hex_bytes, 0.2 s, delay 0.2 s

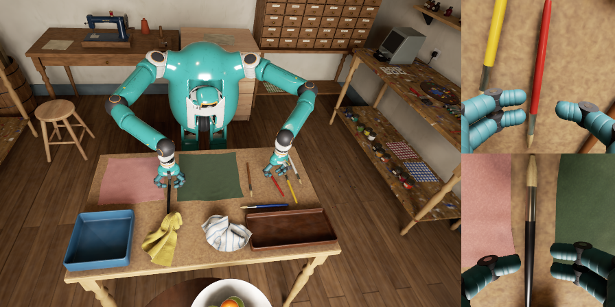R -200 959 775, 1 100 0, 97 -1 22, 29, tips 0 -26 129, 12 20 131, -12 20 131. L 277 960 874, -1 100 -1, -91 -2 -41, 29, tips 0 26 129, 12 -20 131, -12 -20 131. Base. Camera 1000, 5 69 72, 100 -7 0

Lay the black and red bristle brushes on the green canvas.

7FF7DC80A7FF800848CD18007F08118007FC80D8008008007FF7FD80F8007FE81DCD680081180F80080280D80080280C800800800
